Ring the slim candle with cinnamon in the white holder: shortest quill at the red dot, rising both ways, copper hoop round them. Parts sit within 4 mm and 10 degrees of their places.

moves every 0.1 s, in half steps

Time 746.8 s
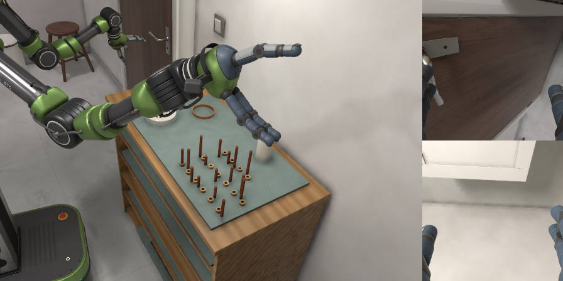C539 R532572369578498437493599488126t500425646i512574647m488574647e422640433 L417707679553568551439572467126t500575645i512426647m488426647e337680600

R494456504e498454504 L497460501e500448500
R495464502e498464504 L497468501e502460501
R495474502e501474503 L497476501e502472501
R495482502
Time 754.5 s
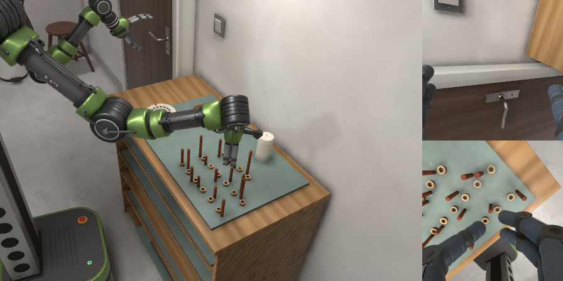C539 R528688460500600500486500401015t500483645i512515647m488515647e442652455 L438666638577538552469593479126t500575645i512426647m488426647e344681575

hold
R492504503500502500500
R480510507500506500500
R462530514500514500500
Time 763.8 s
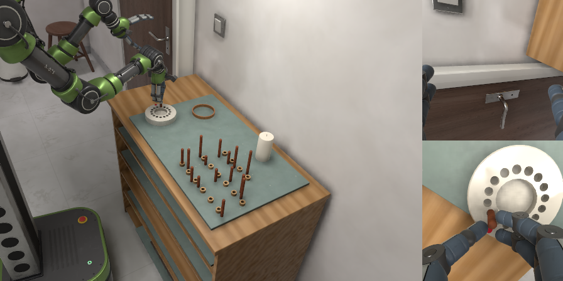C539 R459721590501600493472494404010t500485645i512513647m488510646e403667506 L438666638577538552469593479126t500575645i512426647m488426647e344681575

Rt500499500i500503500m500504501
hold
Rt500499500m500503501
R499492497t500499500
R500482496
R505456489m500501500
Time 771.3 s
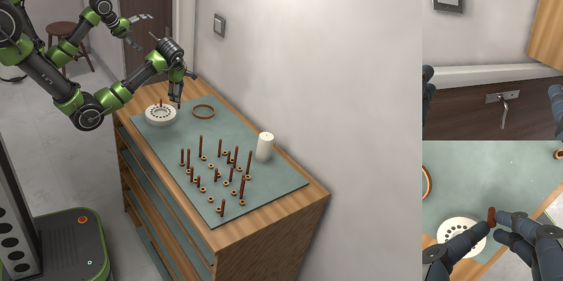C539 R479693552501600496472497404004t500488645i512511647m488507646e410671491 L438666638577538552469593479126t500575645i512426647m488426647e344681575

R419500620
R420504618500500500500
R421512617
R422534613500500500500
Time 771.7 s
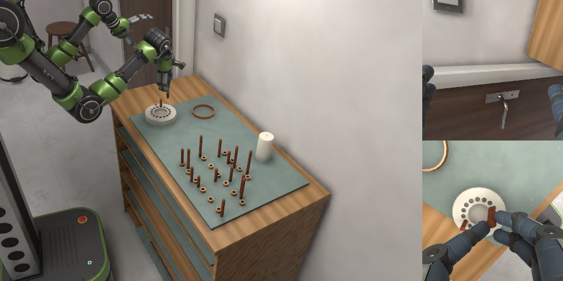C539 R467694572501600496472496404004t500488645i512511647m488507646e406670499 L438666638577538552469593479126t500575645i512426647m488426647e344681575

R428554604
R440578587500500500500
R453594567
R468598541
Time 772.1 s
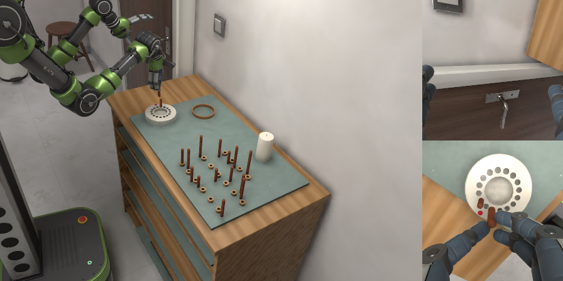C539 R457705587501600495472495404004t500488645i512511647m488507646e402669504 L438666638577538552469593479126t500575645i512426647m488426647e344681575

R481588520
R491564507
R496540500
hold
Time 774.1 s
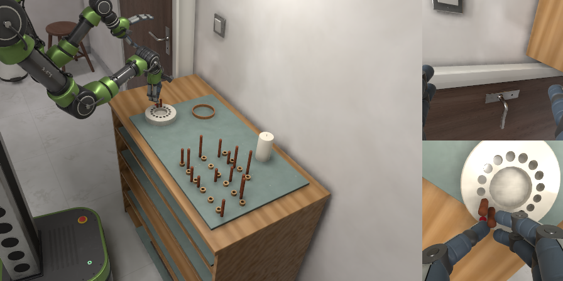C539 R455720589500600498472498404004t500488645i512511647m488507646e401670503 L438666638577538552469593479126t500575645i512426647m488426647e344681575

hold
R499504497
hold
R499500497
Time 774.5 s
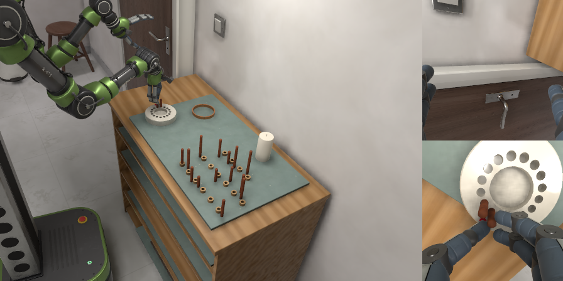C539 R455721589500600498472498404004t500488645i512511647m488507646e400670503 L438666638577538552469593479126t500575645i512426647m488426647e344681575

hold
hold
R498504499
R498510499i500499499
R498510499t500501500i500499500
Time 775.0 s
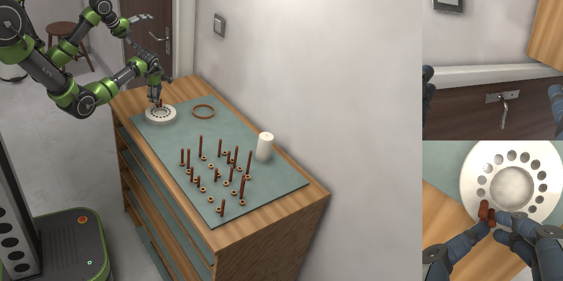C539 R455721589500600498472498404004t500488645i512511647m488507646e400670503 L438666638577538552469593479126t500575645i512426647m488426647e344681575

R499506497t500499500i500501500m500501500
Rt500497500i500502500m500503500
Rt500496500i500503500m500504500
Ri500503500m500504500
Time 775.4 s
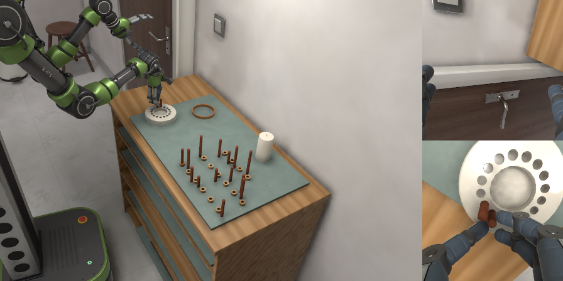C539 R455723589500600498472498404008t500486645i512513647m488509646e400670503 L438666638577538552469593479126t500575645i512426647m488426647e344681575

Rt500498500m500504501
Rm500504501
hold
R499492497
R499482497
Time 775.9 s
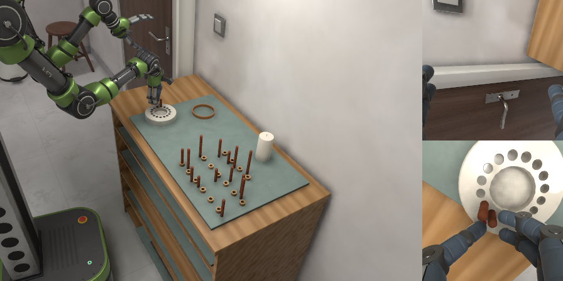C539 R455723589500600498472498404013t500484645i512515647m488514646e400670502 L438666638577538552469593479126t500575645i512426647m488426647e344681575

R499458497m500501500
R500434494503500499500
R507420479
R516422457
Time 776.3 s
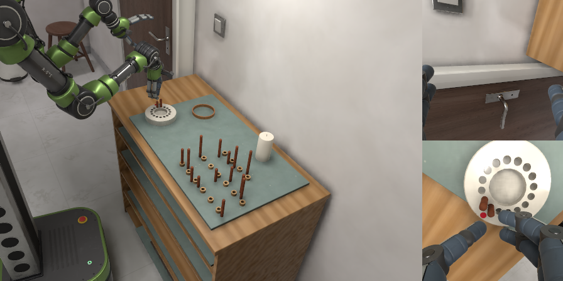C539 R456713588500600499472499404014t500484645i512515647m488515646e401670502 L438666638577538552469593479126t500575645i512426647m488426647e344681575

R529442425
R541464398
R550482376
R554492366
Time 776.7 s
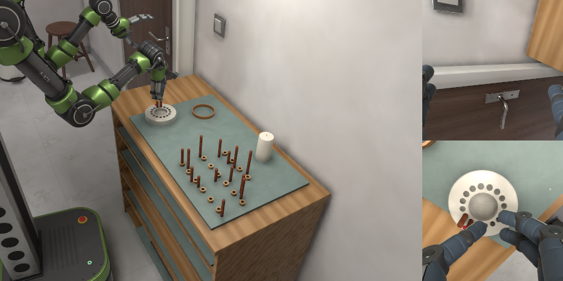C539 R462707572500600499472499404014t500484645i512515647m488515646e401673495 L438666638577538551469593479126t500575645i512426647m488426647e344681575

R555496363
R557498363500500500500
R555500363
R555500363
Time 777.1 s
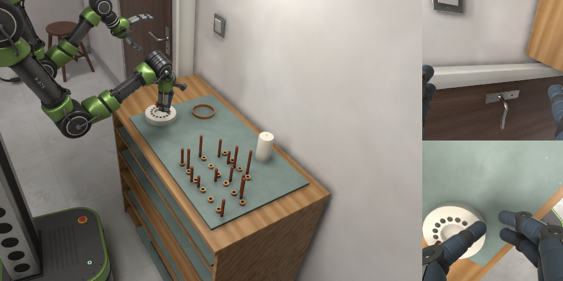C539 R472707550500600499472500404014t500484645i512515647m488515646e400676485 L438666638577538552469593479126t500575645i512426647m488426647e344681575

R555500363500500500500
R555500363
R557500363
R557498363500500500500
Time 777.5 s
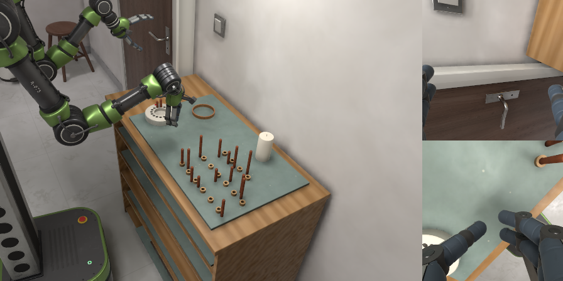C539 R481707529500600500472500404014t500484645i512515647m488515646e401677478 L438666638577538552469593479126t500575645i512426647m488426647e344681575

R555500363
R555500363
R554500365
R554498365
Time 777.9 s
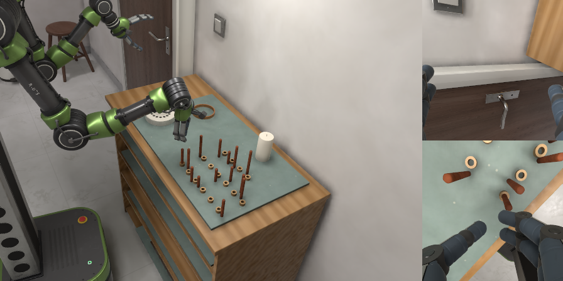C539 R490707507500600500472500404014t500484645i512515647m488515646e404677472 L438666638577538552469593479126t500575645i512426647m488426647e344681575

R557500363
R554506365
R552522370500500500500
R548542381
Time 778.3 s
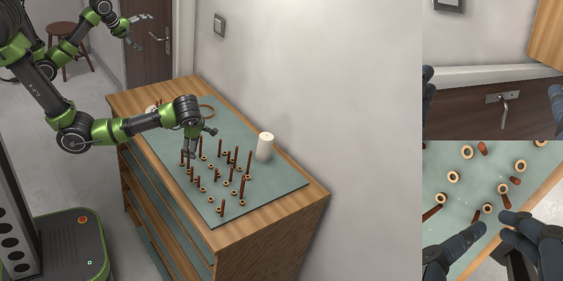C539 R499709486500600500472500404014t500484645i512515647m488515646e410675467 L438666638577538552469593479126t500575645i512426647m488426647e344681575

R536560409
R524568438
R511556468
R504536486
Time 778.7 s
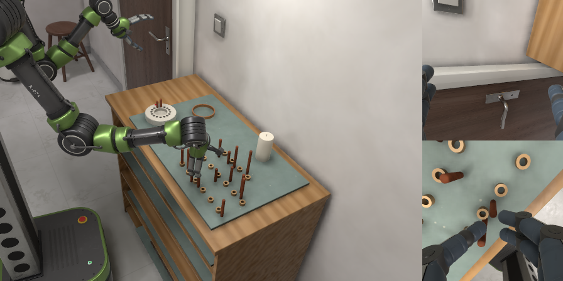C539 R504719476499600501472500404014t500484645i512515647m488515646e413674463 L439666638577538552469593479126t500575645i512426647m488426647e344681575

hold
R498506499
R498502499
hold
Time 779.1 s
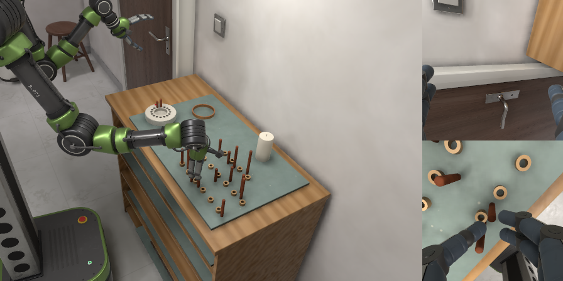C539 R504721476500600500472500404014t500484645i512515647m488515646e413674463 L438666638577538552469593479126t500575645i512426647m488426647e344681575

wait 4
R497498501
R497498503
hold
hold
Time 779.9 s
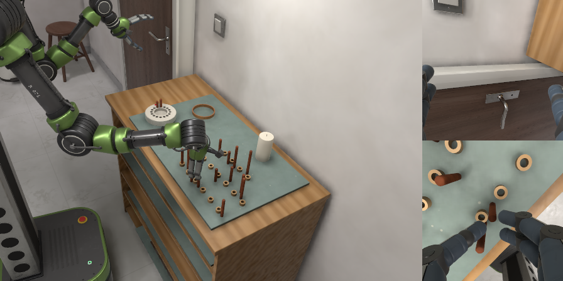C539 R504721476500600500472500404014t500484645i512515647m488515646e413674463 L438666638577538552469593479126t500575645i512426647m488426647e344681575

hold
R497508501
R496518500i500499500
R496524500t500502499i500498499m500499499
R498520499t500501500i500498500m500498500
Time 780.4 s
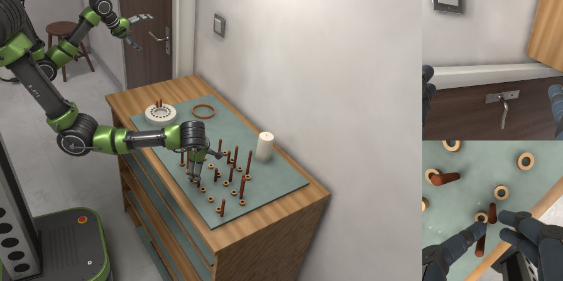C539 R503722476500600500472500404014t500484645i512515647m488515646e413674463 L438666638577538552469593479126t500575645i512426647m488426647e344681575

R498512499t500502500m500499500
Rt500501500i500499500
hold
Rt500504500i500496500m500497500
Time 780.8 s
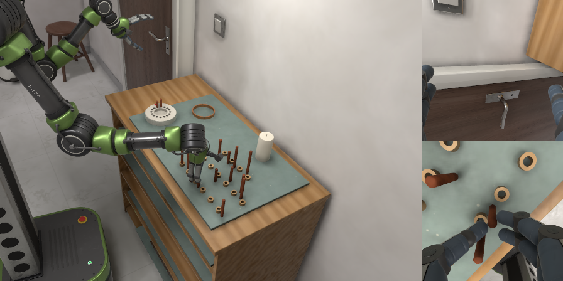C539 R504725476500600500472500404010t500486645i512513647m488514646e412674463 L438666638577538552469593479126t500575645i512426647m488426647e344681575

Ri500495500m500496500
R497500501t500504500i500495500m500496500
Rt500499500i500500499m500496500
Ri500500499m500496500
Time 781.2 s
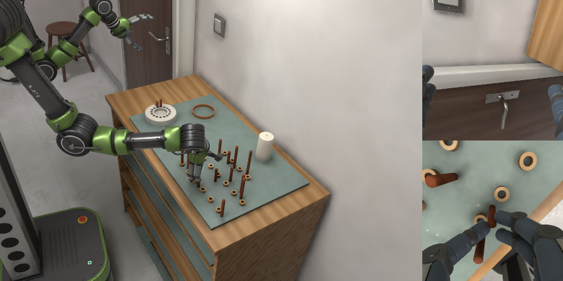C539 R503725476500600500472500404005t500488646i512511647m488510646e412674463 L438666638577538552469593479126t500575645i512426647m488426647e344681575

R498500499m500496500
Rm500496500
Rt500503500i500499500m500500499
Rm500501500
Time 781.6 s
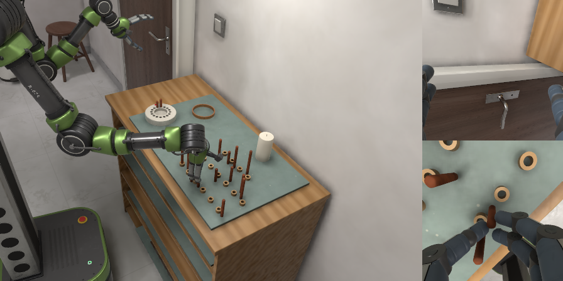C539 R503725476500600500472500404005t500487645i512511646m488506646e412674463 L438666638577538552469593479126t500575645i512426647m488426647e344681575

R498492499t500503499i500498500
R498482499i500497499
R497458501i500496499m500499500
R497432503
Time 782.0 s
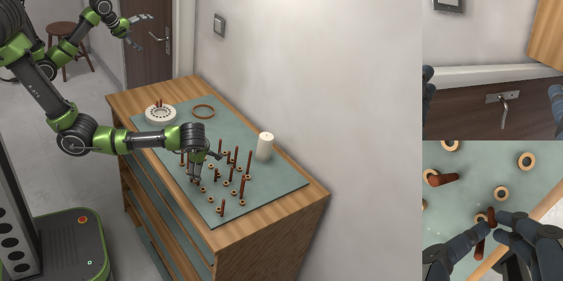C539 R503723476500600500472500404003t500489645i512511647m488507646e413674463 L438666638577538552469593479126t500575645i512426647m488426647e344681575

R494408510498500499500t500501500
R487394521i500497499
R476392546498498499500
R463400573
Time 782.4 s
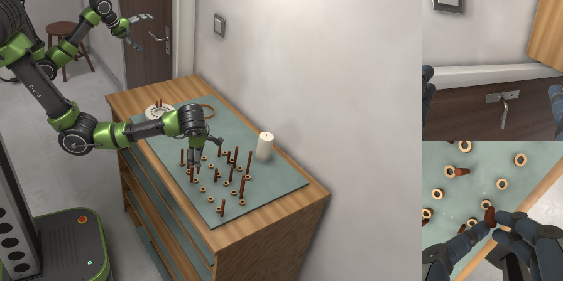C539 R503709478500600500472500404003t500489646i512511647m488506646e413673464 L438666638577538552469593479126t500575645i512426647m488426647e344681575

R450424598498498499500
R443448615
R439470626
R437484630500498500500
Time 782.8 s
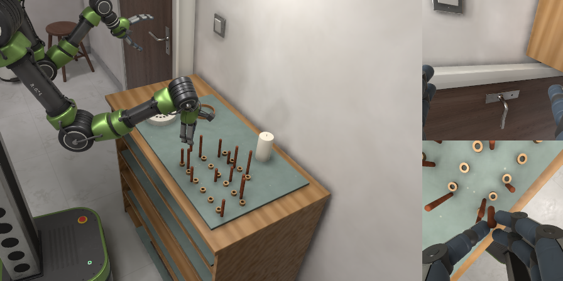C539 R495698493501600498473499404003t500489646i512511647m488506646e410675469 L438666638577538552469593479126t500575645i512426647m488426647e344681575

R436492632498498499500
R434498631
R436498632498498499500
R436498632
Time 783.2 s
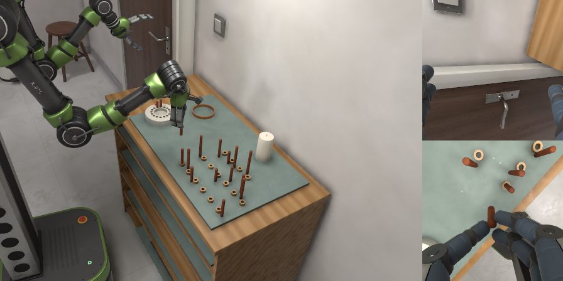C539 R484697517501600497474497404003t500489646i512511647m488506646e405676476 L438666638577538552469593479126t500575645i512426647m488426647e344681575

R436498632500498500500
R434500631500498500500
R434500631500498500500
R436500632500498500500
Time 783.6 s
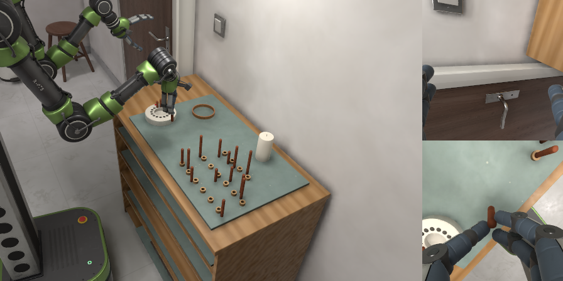C539 R474697538501600496475496403003t500489646i512511647m488506646e402676482 L438666638577538552469593479126t500575645i512426647m488426647e344681575

R436506632500498500500
R437516630500498500500
R440536622
R442554617500498500500
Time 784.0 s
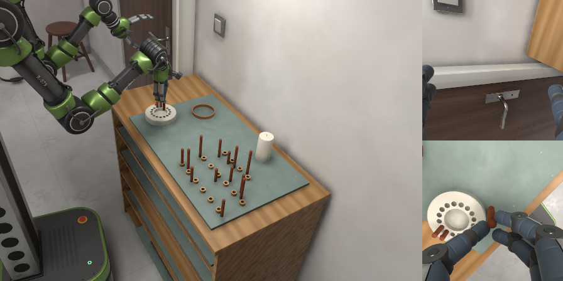C539 R465699559501600495476496403003t500489646i512511647m488506646e401675490 L438666638577538552469593479126t500575645i512426647m488426647e344681575

R446570609
R447578606
R449574602
R452560595503498499500
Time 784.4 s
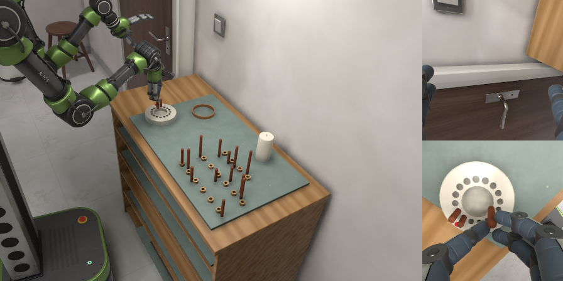C539 R456711577501600494476495403003t500489646i512511647m488506646e399673497 L438666638577538552469593479126t500575645i512426647m488426647e344681575

R463538573
R474520548
hold
R492502508
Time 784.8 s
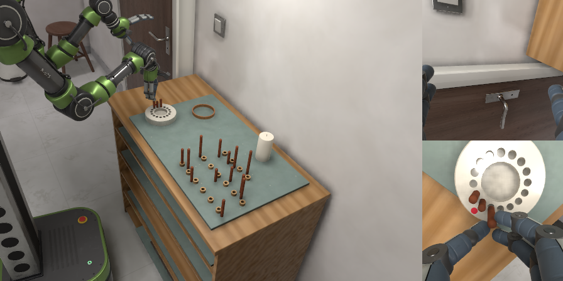C539 R452716587501600495477495403003t500489646i512511647m488506646e399671501 L438666638577538552469593479126t500575645i512426647m488426647e344681575

hold
R498498499500500500500
hold
hold
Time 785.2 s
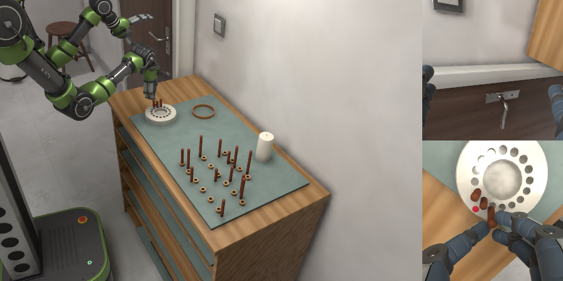C539 R451716587501600495477496403003t500489646i512511647m488506646e399671502 L438666638577538552469593479126t500575645i512426647m488426647e344681575

hold
hold
R502498496
R502498494
hold
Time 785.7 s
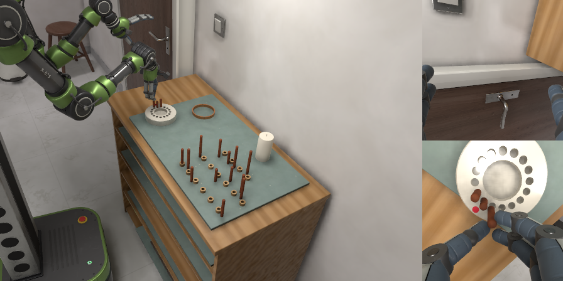C539 R451716587501600495477496403003t500489646i512511647m488506646e399671502 L438666638577538552469593479126t500575645i512426647m488426647e344681575

R500500496
hold
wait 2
R500502496
R500504494502500501500
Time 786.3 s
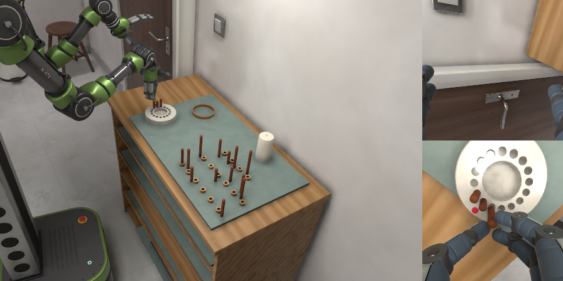C539 R451716587501600495477496403003t500489646i512511647m488506646e399671501 L438666638577538552469593479126t500575645i512426647m488426647e344681575

R500508494
R500508494
R500510496
R499512497
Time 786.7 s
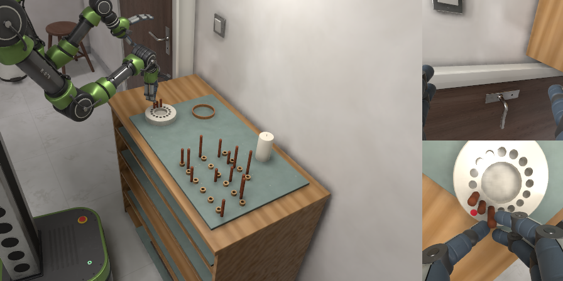C539 R452718586501600496477496403003t500489646i512511647m488506646e399671501 L438666638577538552469593479126t500575645i512426647m488426647e344681575

hold
hold
hold
hold
R499506497
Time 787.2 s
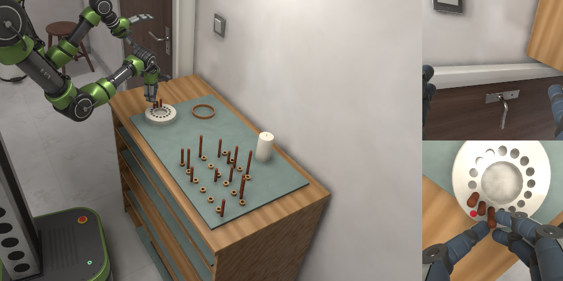C539 R452719586501600496477496403003t500489646i512511647m488506646e399672501 L438666638577538552469593479126t500575645i512426647m488426647e344681575

R499510497
R497510497t500501500i500499500
Rt500499500i500501500m500501500
Rt500498500i500502500m500503500
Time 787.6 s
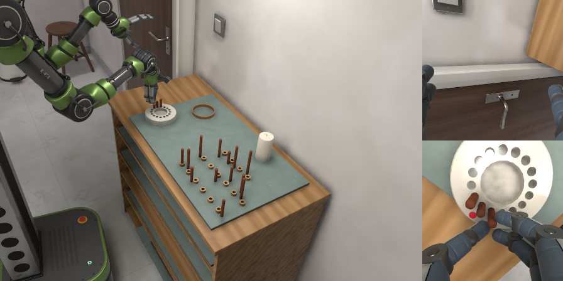C539 R452721586501600496477496403004t500488646i512512647m488506646e398672500 L438666638577538552469593479126t500575645i512426647m488426647e344681575

R499500497t500496500i500504500m500504500
Rt500495500i500504500m500505500
Rt500497500i500503500m500506500
Ri500501500
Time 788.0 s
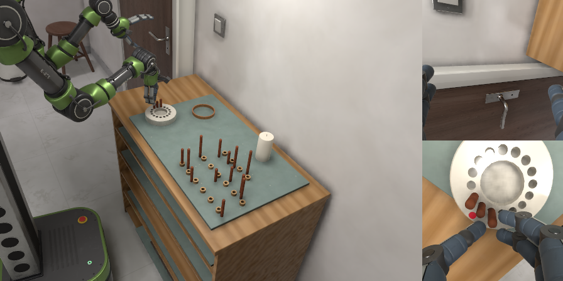C539 R452721586501600496477496403012t500484646i512515647m488511646e398672500 L438666638577538552469593479126t500575645i512426647m488426647e344681575

R499496497m500504501
R499492497
R500480496
R505458489
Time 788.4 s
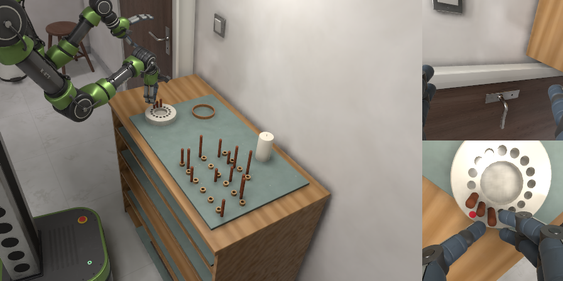C539 R452719586501600496477496403014t500484646i512515647m488514647e398672500 L438666638577538552469593479126t500575645i512426647m488426647e344681575

R511436479
R527424455
R545426428502500501500
R562444403
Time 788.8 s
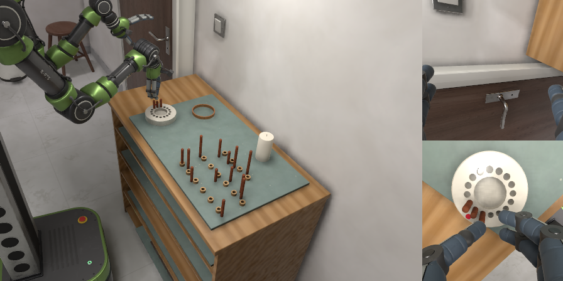C539 R457708579501600496477497403014t500484646i512515647m488515647e400672499 L438666638577538552469593479126t500575645i512426647m488426647e344681575

R573466387
R578482381
R580494377500500500500
R580496377502500501500
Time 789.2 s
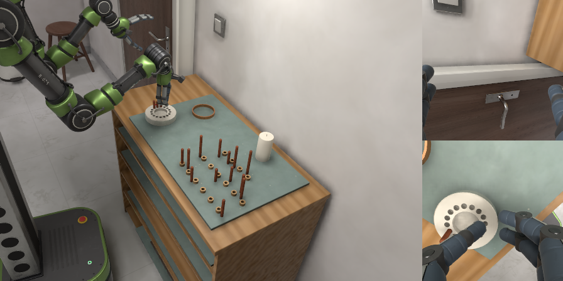C539 R469705561501600497477497403014t500484646i512515647m488515647e403674491 L438666638577538552469593479126t500575645i512426647m488426647e344681575

R580498377
R580498377
R580500377
R580500375502500501500
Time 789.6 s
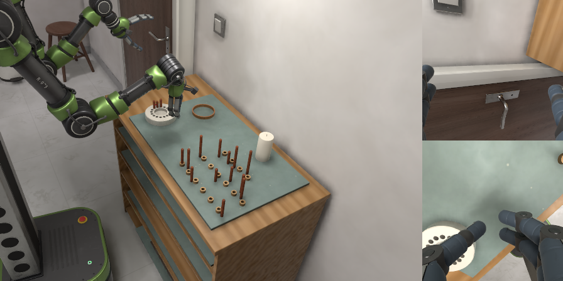C539 R482705541500600498477498403014t500484646i512515647m488515647e406674484 L438666638577538552469593479126t500575645i512426647m488426647e344681575

R580498375
R580498375
R580498377501500498500
R580498377
